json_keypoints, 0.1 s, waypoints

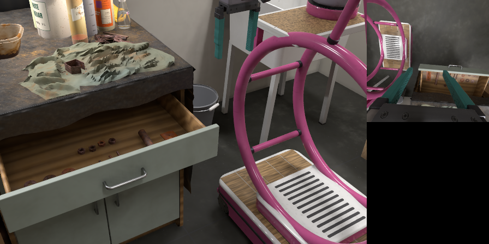R -48 543 1100, 0 0 -100, 0 100 0, 80. Camera -750 1085 1498, 71 -41 -57, -49 -87 1
{"arm": {"points": [-48.4, 542.7, 1219.5, -48.5, 492.6, 1099.6, -48.5, 592.6, 1099.5]}}

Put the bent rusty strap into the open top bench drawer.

{}
